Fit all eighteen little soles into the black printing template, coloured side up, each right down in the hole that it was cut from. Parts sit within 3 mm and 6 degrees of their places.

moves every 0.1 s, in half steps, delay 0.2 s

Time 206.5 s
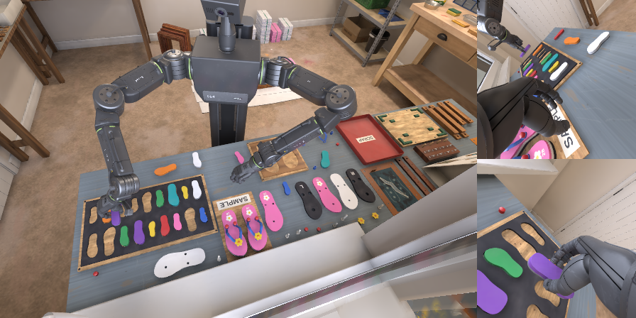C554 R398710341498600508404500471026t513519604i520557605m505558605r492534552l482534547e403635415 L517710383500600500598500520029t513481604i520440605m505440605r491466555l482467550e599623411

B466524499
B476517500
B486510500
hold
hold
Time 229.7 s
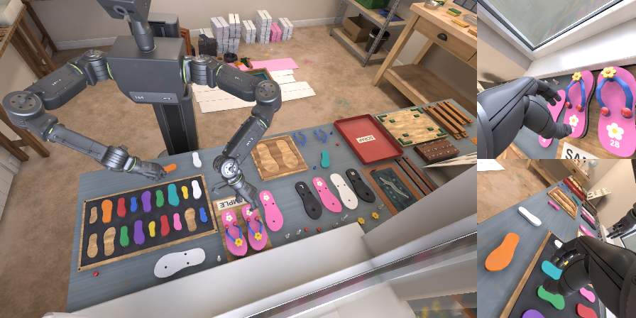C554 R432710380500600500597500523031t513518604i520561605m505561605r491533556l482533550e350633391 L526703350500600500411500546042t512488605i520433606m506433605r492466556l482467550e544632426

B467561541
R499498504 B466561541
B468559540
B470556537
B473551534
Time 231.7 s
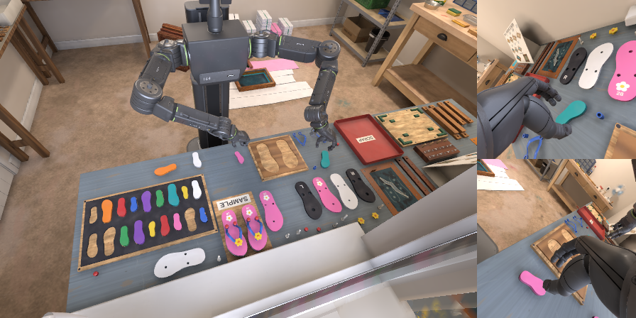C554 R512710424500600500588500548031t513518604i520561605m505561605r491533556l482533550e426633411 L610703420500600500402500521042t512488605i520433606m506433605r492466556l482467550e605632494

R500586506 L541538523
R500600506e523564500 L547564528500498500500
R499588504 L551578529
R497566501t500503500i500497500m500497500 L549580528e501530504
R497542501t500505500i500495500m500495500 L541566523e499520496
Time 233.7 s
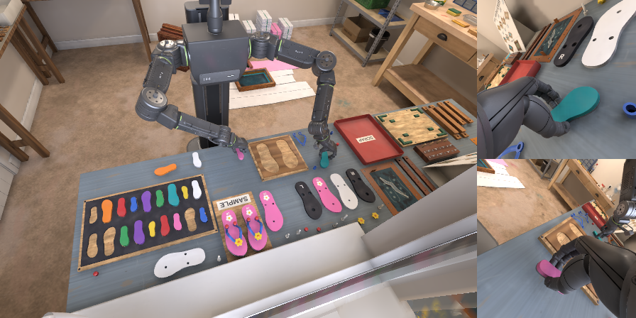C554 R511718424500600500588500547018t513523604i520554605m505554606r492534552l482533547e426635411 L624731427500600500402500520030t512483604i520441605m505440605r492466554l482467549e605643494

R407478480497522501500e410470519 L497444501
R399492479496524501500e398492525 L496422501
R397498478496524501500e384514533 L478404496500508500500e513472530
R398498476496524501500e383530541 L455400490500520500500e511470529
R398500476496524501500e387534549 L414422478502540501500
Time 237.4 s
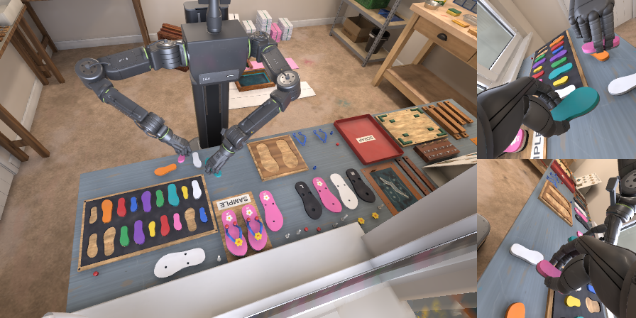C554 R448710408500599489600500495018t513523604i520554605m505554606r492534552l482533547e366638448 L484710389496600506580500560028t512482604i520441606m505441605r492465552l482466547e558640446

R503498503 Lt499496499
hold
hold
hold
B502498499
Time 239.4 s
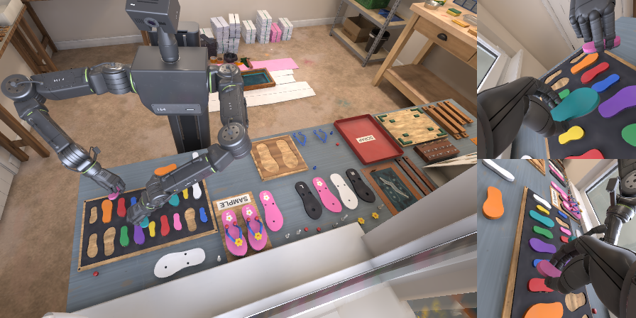C554 R382710357497599490595500470018t513523604i520554605m505554606r492534552l482533547e313638417 L413710329497600507593500538029t512482604i519441606m505441605r492465552l482466547e499640366

B533470477
B527476482
B520483487
B512490492
hold
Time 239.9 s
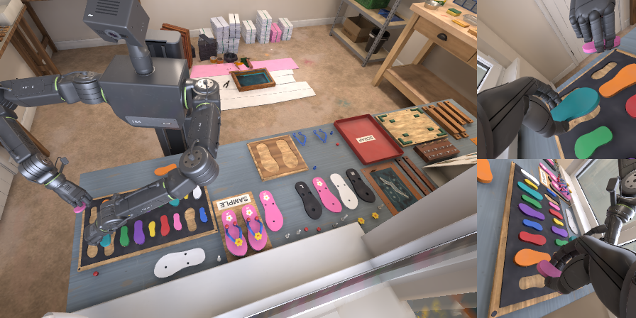C554 R360710346496599490593499462018t513523604i520554605m505554606r492534552l482533547e296638410 L388710315498600507595500530029t512482604i519441606m505441605r492465552l482466547e477640344

hold
hold
hold
hold
hold
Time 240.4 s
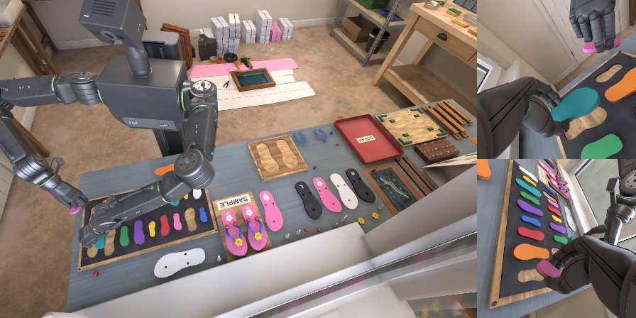C554 R359710345496599490592500462018t513523604i520554605m505554606r492534552l482533547e295638410 L387709315498600507595500530029t512482604i519441606m505441605r492465552l482466547e475641343

hold
hold
hold
Lt502496499
hold
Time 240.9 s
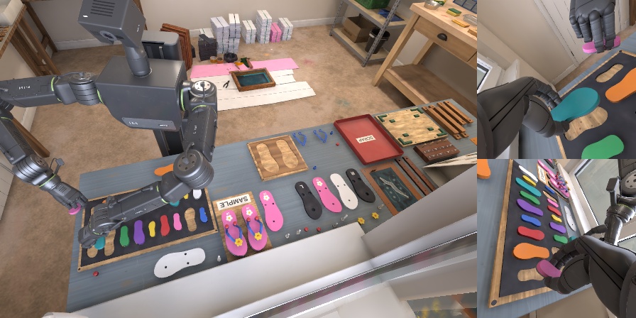C554 R359710345496599490592500462018t513523604i520554605m505554606r492534552l482533547e295638410 L387709314498600507595500530029t512482604i519441606m505441605r492465552l482466547e475641343

hold
hold
R501498490 L503524503500498500500
R502498475497498501500 L503550503
R504498465497496503500 L501582503500496500500
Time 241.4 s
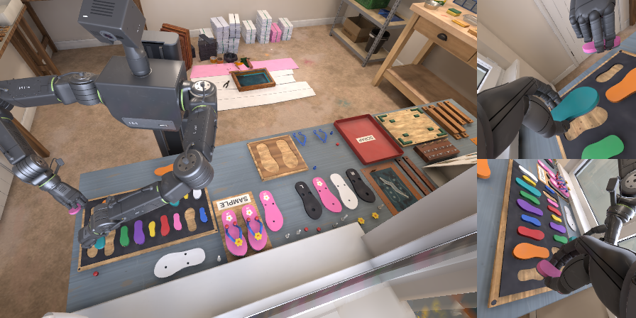C554 R359710345496599490592500462018t513523604i520554605m505554606r492534552l482533547e295638409 L387710314498600507595500530029t513482604i520441606m505441605r492465552l482466547e475641343

R505498463497496503500 L501596503
R503498473 L502580501t500497500i500503499
R502498488497498501500 L504552501500498500500
L504524501e490514503
L504510499
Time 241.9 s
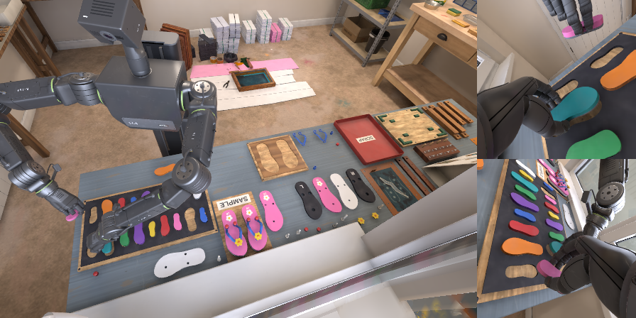C554 R359710338495599488593500464018t513523604i520554605m505554606r492534552l482533547e296637404 L387725314498600508595500532029t513482604i520441605m505441605r492465552l482466547e473650344

L504504495496500499500
L505504493494500498500
L503502497491500497500
L501502503490500499500t500497500i500502500
L501502504490500499500t500499500i500501500
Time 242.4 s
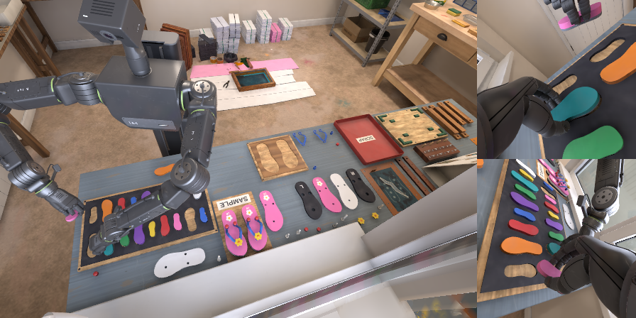C554 R359710338495599488593500464018t513523604i520554605m505554606r492534552l482533547e296637404 L387728313499600506595499532029t512482604i520441605m505441605r492465552l482466547e471652345

L502502507492500497500t500501500i500499500m500499500
Lt500501500m500498500
L502498505t500502500i500498500m500497500
L501482503t500503500i500497500m500497500
L503458503500498500500i500498500m500498500
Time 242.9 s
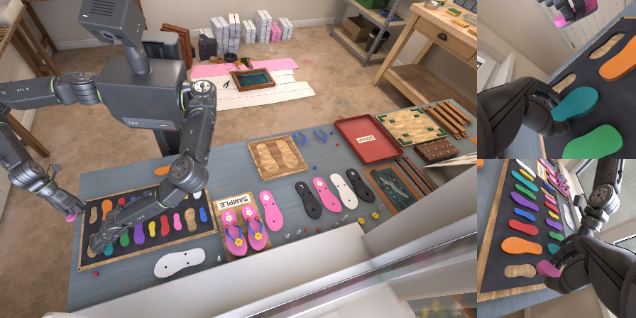C554 R359710338495599488593500464018t513523604i520554605m505554606r492534552l482533547e296637404 L387728313500600500595500532031t512484605i520440605m505439605r492465552l482466547e470649344

L517420506500488500500t500503500i500496500m500497500r500500501l500500501e536452494
L538396513500474500500m500497500r500500502e551418493
L575404523500450500500t500501500l500501502e581412499
L604432531500428500500r500500502l500501502e597434507
L625464536500412500500i500499500
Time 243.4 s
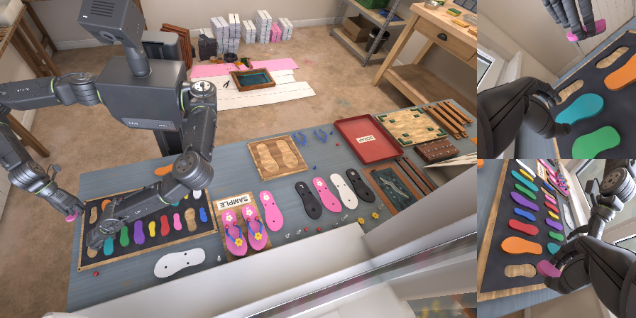C554 R359710338495599488593500464018t513523604i520554605m505554606r492534552l482533547e296637404 L392714315501600500590499543039t512487605i520435605m505435605r492465554l482466548e478638343

L632484535499404502500
L632490535497402501500r500501501
R502498501 L630496534497404501500e581520523
L608498530500420500500
L581498523500440500500l500500501
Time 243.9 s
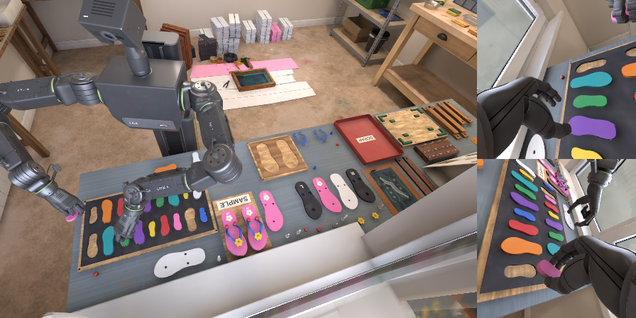C554 R359710338495599488593500464018t513523604i520554605m505554606r492534552l482533547e296638404 L418710322500600500546500589040t512487605i520434605m505434605r492466555l482467549e499637347

L548500515501466498500
hold
L509502503501494498500
hold
hold
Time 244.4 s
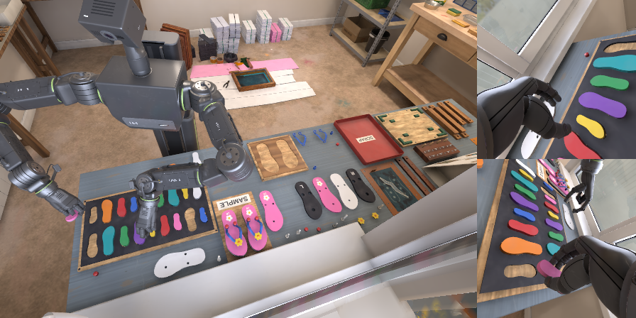C554 R359710338495599488593500464018t513523604i520554605m505554606r492534552l482533547e296637404 L428709324500600500521500598040t512487605i520434605m505434605r492466556l482467550e505638349

hold
B498498504
B492492516
B483483533
B475475550
B469469561
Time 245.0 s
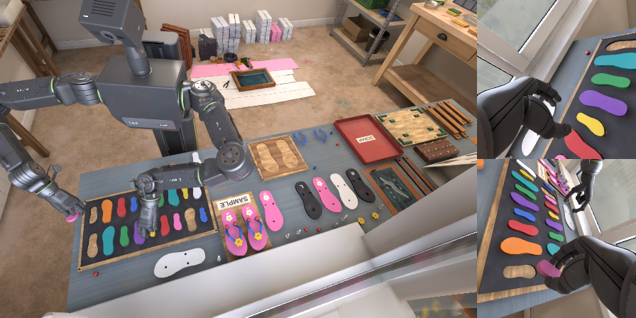C554 R361710338495599488594501467018t513523604i520554605m505554606r492534552l482533547e295637402 L430710326500600500517500599040t512487605i520434605m505434605r492466556l482467550e505638356

B466465567
B466464568
B469467564
B473473554
B480480539
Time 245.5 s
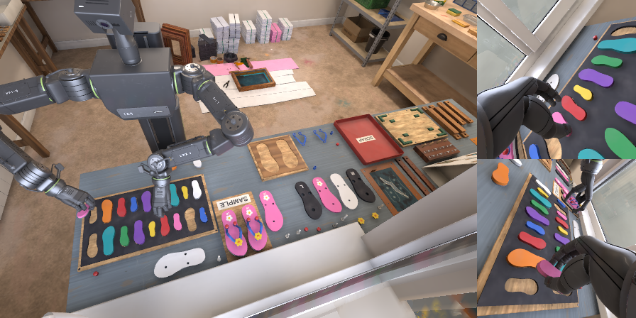C554 R368709343498599487599500489018t513523604i520554605m505554606r492534552l482533547e290637389 L438709347500600500495500600040t512487605i520434605m505434605r492466556l482467550e505638394

B489489522
B494495510
B490493512
B479485524
B467476538
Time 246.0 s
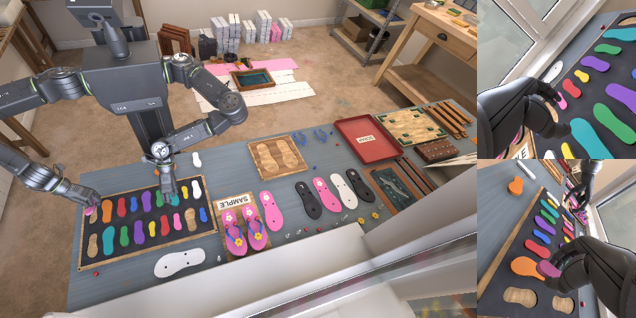C554 R371710345500599487600500499018t513523604i520554605m505554606r492534552l482533547e289637384 L441710357500600500484500599040t512487605i520434605m505434605r492466556l482467550e503639408

B458469547
B452464554
B450462558
B451462558
B454464555
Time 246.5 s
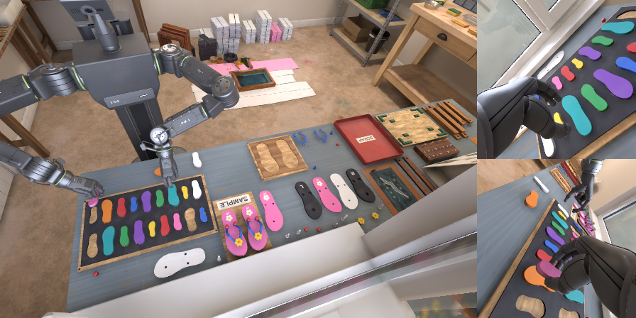C554 R369709357502599486599500515018t513523604i520554605m505554606r492534552l482533547e281637382 L436709379500600500469500595040t512487605i520434605m505434605r492466556l482467550e488638442

L502500501 B459469548
B467476538
B478484525
B490492512
hold
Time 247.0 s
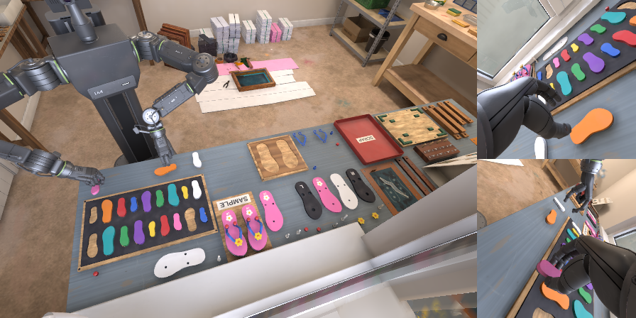C554 R365709369504599487595500532018t513523604i520554605m505554606r492534552l482533547e276637378 L427709402500600500453500588040t512487605i520434605m505434605r492466556l482467550e470639470

hold
hold
hold
hold
hold
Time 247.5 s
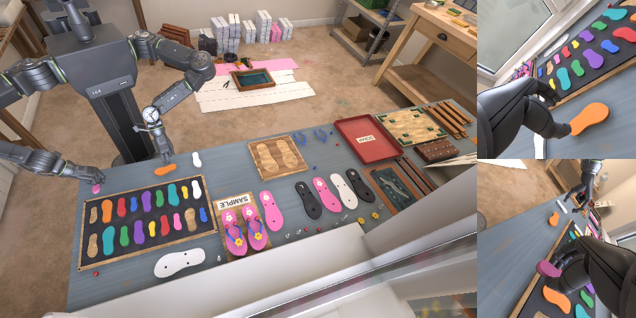C554 R366710369504599487594500533018t513523604i520554605m505554606r492534552l482533547e275637378 L428710403500600500452500588040t512487605i520434605m505434605r492466556l482467550e470638471

hold
hold
hold
hold
R496502482 L501524503
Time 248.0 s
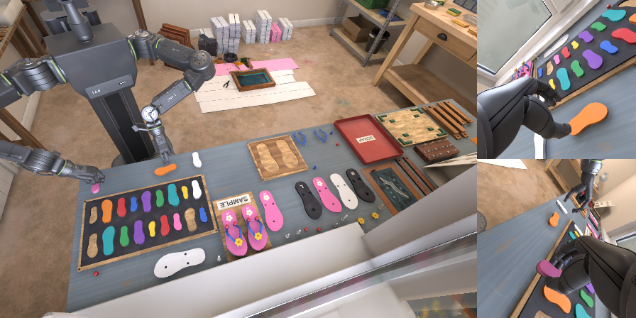C554 R365710369504599487594500533018t513523604i520554605m505554606r492534552l482533547e275637378 L427710403500600500452500588040t512487605i520434605m505434605r492466556l482467550e469638471

R494504457 L502554501
R491508429 L503586499
R491514414500502500500 L503600499e486562486
R489540407 L502590501e486550486
R489568413 L501566503t500497500i500503500m500502500e487538489
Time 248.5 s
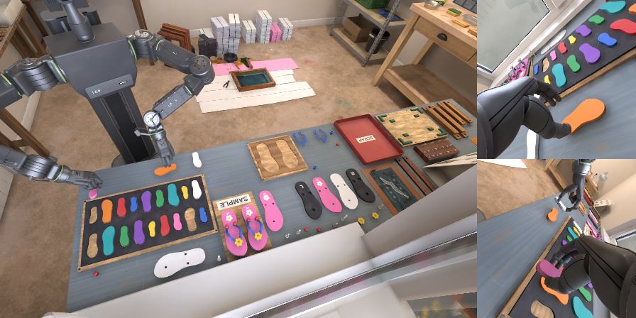C554 R364711361504599487594500533018t513523604i520554605m505554606r492534552l482533547e276638378 L428719402500600500452500588040t512487605i520434605m505434605r492466556l482467550e469643470

R491572431 L499542504t500495500i500505500m500505500
R492558450 L499526504t500495500i500505500
R496540471 Lt500495500i500505500m500505500
R497530486 Lt500496500i500505500m500505500
R499524496 Lt500501500i499500500
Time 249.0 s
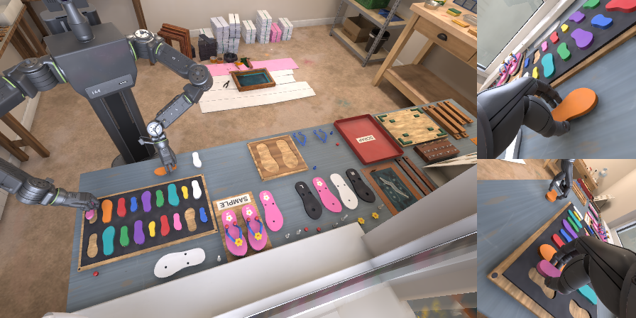C554 R362723345504599488595500532018t513523604i520554605m505554606r492534552l482533547e284643374 L427731402500600500452500588030t512482605i520439605m505439605r492466556l482467550e467652468

R499520502 Lt500496499i500501499m500501499l501500499
R499514504 Lr500500498l501500498
R499508508 L501498503t501494499i500502500
R499504510504500501500 L501486503m500501500r500500498l500500498
R499502510508500503500 L501470503t500496499i500503500m500502500r500499498
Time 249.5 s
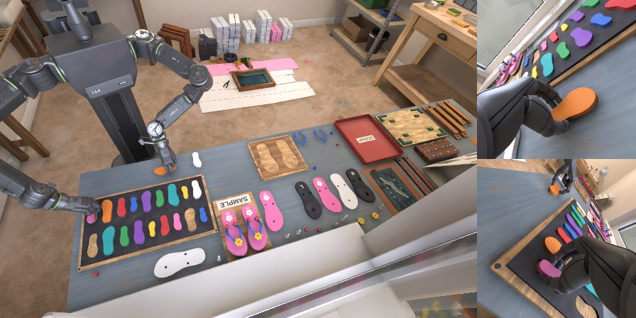C554 R362728345504599487595500532018t513523604i520554605m505554606r492534552l482533547e285645373 L427731403500600500452500588029t512481604i520440605m505440605r492466554l482467549e467652468

R498502506513500505500 L499446502t500497500
R499502502515500505500t501503500i500499500r500501499 L500424500
R503502499513500505500t500501500i500499500m500499500r500500499 L503406497500506500500e515436512
R503502499509500503500t500499500i500501500m500501500r500500501 L508400496500514500500e517428519
R501500498506500502500t500499500i500502500m500502500r500500501 L514420490502528501500e517438523
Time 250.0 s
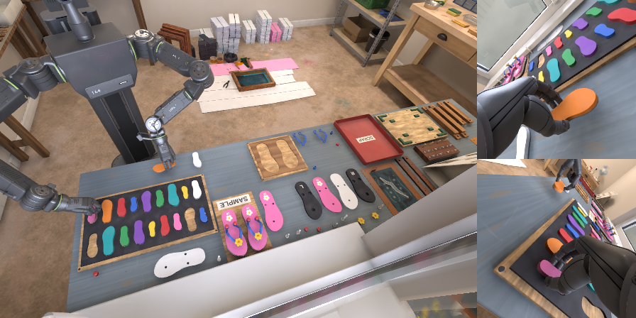C554 R362728345501600496595500532018t512523605i520553605m505554606r492534552l482533547e287646372 L428720402500600500453500588028t512481605i520441605m505441605r492466552l482467547e469645470

R500498500t500498500i500503500m500503500 L518450485501538503500e515454529
R500482500t500497500i500503500m500503500e503500497 L524478481501546503500e511468523
R503458503e494478500 L525492479501550503500
R513420517t500493500i500507500m500508500r500500501l500500501e484462503 L525496479501550503500
R525394537500502500500t500495500i500507500m500507500r500500502e479452505 L524498481501550503500
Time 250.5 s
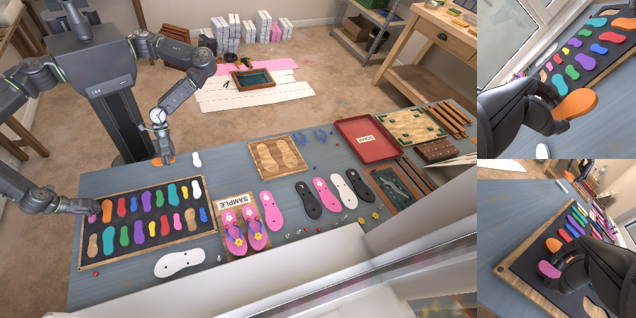C554 R362726345500600498595500532025t512520604i520557605m505557606r492534553l482533547e288645372 L431710399499600501477499597028t512481605i520441605m505441605r492466552l482467547e471635475

R548404568l500500501e489456500 L526498482501550503500
R570432595l500500501e513464494 L526498480501550503500e497478497
R587464614r500500501l500500501e538472484 L527498478501550504500e493482489
R593482620l500500501e557476478 L527498478501550504500t501496499m500501500l500499499e495498490
R593492625503502499500l501500501e573480475 L527498478499550504500e497514490
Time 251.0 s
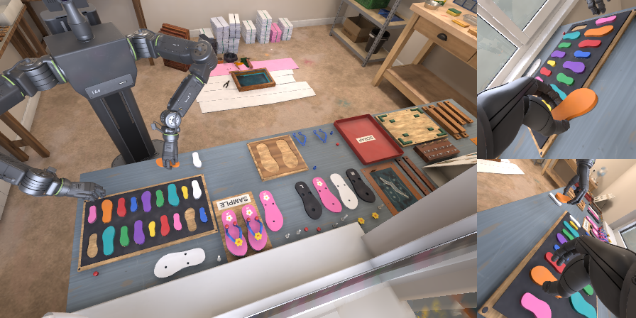C554 R372710358500600498595501531037t512515604i520564605m506564606r492534555l482533549e287637372 L436710395498600504513497599028t512481605i520441605m505441605r492466552l482467547e471630475

R592496624e579488475 L525498477499552504500
R591498626 L523498478499552504500
R593498625l500500501 L522498480499552504500
R593498627 L522498480498552506500
R593498627502502501500 L522498480498552506500
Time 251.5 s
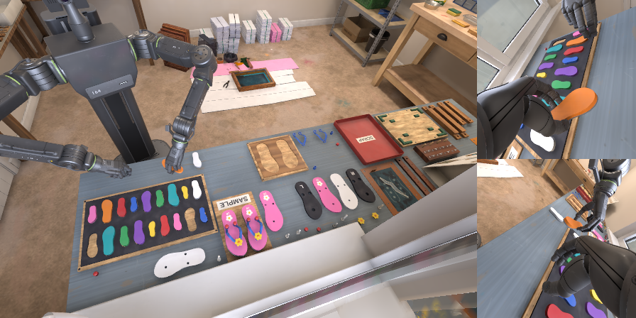C554 R392710383500600498595500531037t512515604i520564605m506564606r492534555l482533550e304633367 L442710389497600505547497588027t513481604i520441605m505441605r492465552l482466547e471637474

R593500625 L522498480498552506500
R589498619 L521498482499550504500
R575498599 L516500485499542504500
R554498575 L512500490499530502500
R529500542 L506498494
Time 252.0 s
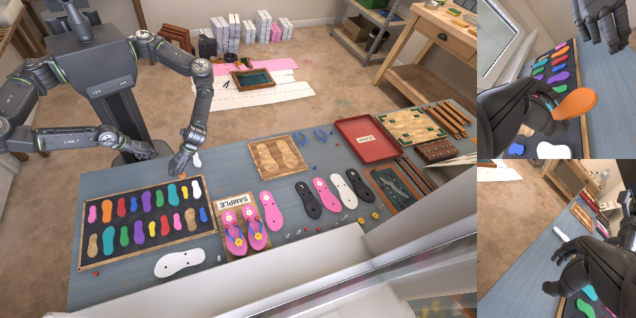C554 R410710408499600499595501530037t512515604i520564605m506564606r492534555l482533550e328637366 L446710385495600506575500567027t513481604i520441605m505441605r492465552l482466547e467647468

R512500521 L503498499500508500500
hold
R499498502501500498500
hold
hold
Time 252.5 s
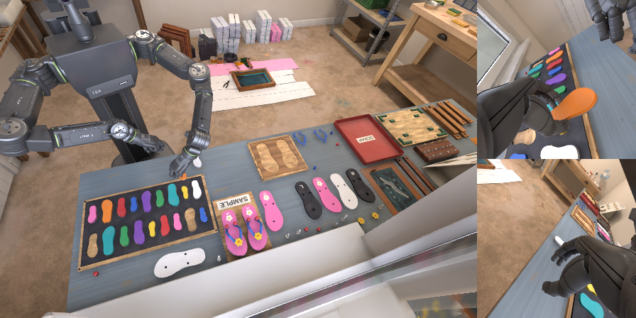C554 R414710413500600499595501530037t512515604i520564605m506564606r492534555l482533550e334639367 L447710384495600506580500561027t513481604i520441605m505441605r492465552l482466547e465649465

B502503500
B507512500
B514526500
L506502502500500500500 B520538500
B525547500
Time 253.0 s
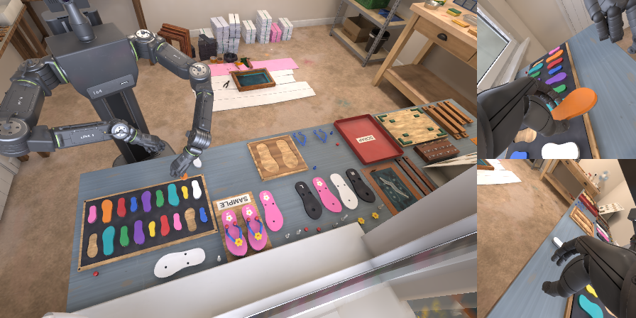C554 R419709413501600500595499530037t512515604i520564605m506564606r492534555l482533550e339640368 L451709385496600506580500561027t513481604i520441605m505441605r492465552l482466547e471649466

L505500504 B528553500
B529554500
B527550500
B523542500
B517532500
